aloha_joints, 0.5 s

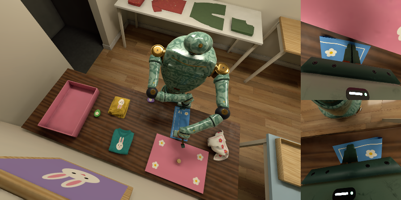R joints 79 -5 -102 101 100 -102 -45, 294 94 16, 0 0 -100, -10 99 0, 0. L joints 88 21 -101 71 111 -87 83, 561 125 16, -1 0 -100, 10 -100 0, 2. Torso joints 296. Base. Camera 821 -85 1124, -41 -10 -90, -32 95 5
[1.539, 0.358, -1.764, 1.241, 1.930, -1.516, 1.454, 0.02, 1.373, -0.092, -1.778, 1.759, 1.747, -1.780, -0.786, 0.00, 0.296, 0.000, 0.000, 0.000]

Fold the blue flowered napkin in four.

[1.537, 0.364, -1.764, 1.244, 1.929, -1.515, 1.451, 0.00, 1.373, -0.100, -1.778, 1.752, 1.749, -1.780, -0.786, 0.00, 0.296, 0.000, 0.000, 0.000]
